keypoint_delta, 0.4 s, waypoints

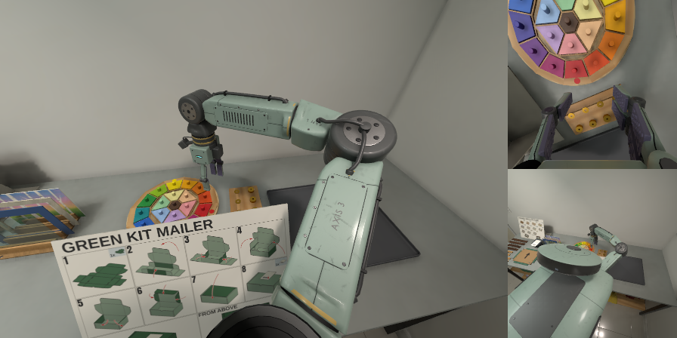R -141 411 443, -1 100 1, 27 -1 96, 67. Base. Camera 1353, 0 64 77, 100 0 0

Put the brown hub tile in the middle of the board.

R585486510479499451526499548 B500500500
